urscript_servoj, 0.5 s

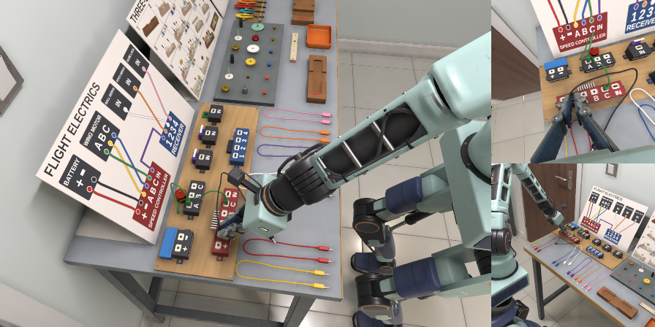R joints -45 40 -26 118 -20 -4 49, 566 165 62, 53 0 -85, 0 -100 0, 8. Torso joints 357. Base. Camera 478 473 764, 8 -57 -82, -99 -13 -1
servoj([-0.7831, 0.6912, -0.4502, 2.0627, -0.3430, -0.0667, 0.8501])
rq_move(240)
set_torso([0.357])
set_base([0.000, 0.000, 0.0000])

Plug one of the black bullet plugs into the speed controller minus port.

servoj([-0.7758, 0.7367, -0.4431, 2.0490, -0.3340, -0.0897, 0.8534])
rq_move(255)
